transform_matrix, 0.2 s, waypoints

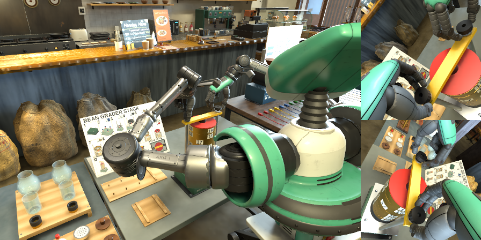R 502 -3 366, 1 0 -100, 12 99 0, 30, tips 14 23 124, 23 68 125, 6 68 125, -10 40 64, -21 39 58. L 468 157 366, 1 1 -100, -95 31 -1, 31, tips 16 -24 124, 23 -69 125, 6 -70 125, -10 -40 65, -21 -39 59. Base. Camera -316 529 790, 82 -35 -45, -39 -92 1
right matrix: -0.992 0.124 0.006 0.502 0.124 0.992 -0.002 -0.003 -0.006 -0.001 -1.000 0.366; gripper: 0.030; thumb: 0.014 0.023 0.124; index: 0.023 0.068 0.125; middle: 0.006 0.068 0.125; ring: -0.010 0.040 0.064; little: -0.021 0.039 0.058
left matrix: -0.307 -0.952 0.008 0.468 -0.952 0.307 0.008 0.157 -0.010 -0.005 -1.000 0.366; gripper: 0.031; thumb: 0.016 -0.024 0.124; index: 0.023 -0.069 0.125; middle: 0.006 -0.070 0.125; ring: -0.010 -0.040 0.065; little: -0.021 -0.039 0.059
base: 0.000 0.000 0.000

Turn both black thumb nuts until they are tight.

right matrix: -0.988 -0.151 -0.001 0.503 -0.151 0.988 0.010 -0.003 -0.001 0.010 -1.000 0.365; gripper: 0.022; thumb: 0.016 0.032 0.123; index: 0.023 0.066 0.125; middle: 0.006 0.065 0.124; ring: -0.010 0.040 0.063; little: -0.021 0.039 0.057
left matrix: -0.032 -0.999 0.015 0.470 -0.999 0.032 0.011 0.158 -0.011 -0.015 -1.000 0.366; gripper: 0.025; thumb: 0.015 -0.028 0.124; index: 0.023 -0.067 0.125; middle: 0.006 -0.067 0.125
